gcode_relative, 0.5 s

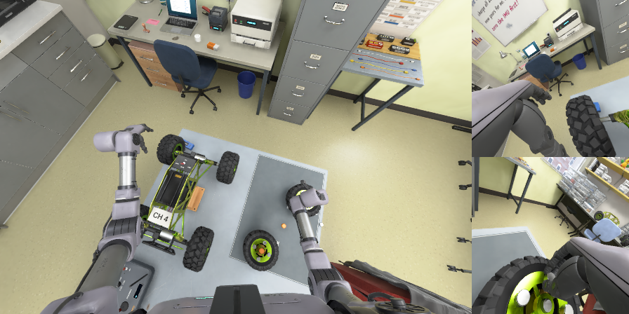R 319 -441 856, 0 0 -100, 15 -99 0, 10, tips 14 36 124, 22 59 125, 5 62 124, -12 43 56, -28 40 51. L 593 424 1073, 0 0 -100, -100 0 0, 96, tips 15 12 123, 26 -105 124, 5 -106 125, -16 -106 122, -40 -102 103. Base. Camera 216 -2 1773, 36 -1 -93, -4 -100 0

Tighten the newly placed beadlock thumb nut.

T1 G91 G1 X0.0 Y-0.3 Z0.0 A0.0 B-0.3 C-4.3 S0.1
T1 M100 (thumb) 1.3 5.4 -3.0
T1 M100 (index) -1.0 -2.1 -0.4
T1 M100 (middle) 0.0 -2.3 -1.1
